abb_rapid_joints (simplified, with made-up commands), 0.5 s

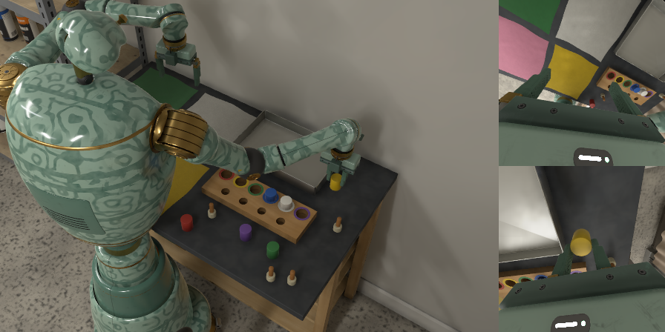R joints 35 15 52 76 112 137 81, 377 -577 89, 0 1 -100, -16 -99 -1, 35. L joints 98 6 -86 91 -124 115 -133, 410 -39 318, 0 0 -100, 0 -100 0, 110. Torso joints 420. Base. Camera -770 -722 1413, 62 24 -75, 36 -93 0
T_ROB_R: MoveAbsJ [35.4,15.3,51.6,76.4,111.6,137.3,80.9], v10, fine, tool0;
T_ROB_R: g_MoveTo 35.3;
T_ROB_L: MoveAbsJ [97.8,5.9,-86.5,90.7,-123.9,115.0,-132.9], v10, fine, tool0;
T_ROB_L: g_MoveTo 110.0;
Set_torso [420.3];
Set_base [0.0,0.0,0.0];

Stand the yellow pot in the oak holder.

T_ROB_R: MoveAbsJ [33.8,13.7,48.3,83.0,104.9,148.3,75.0], v60, fine, tool0;
T_ROB_R: g_MoveTo 17.6;
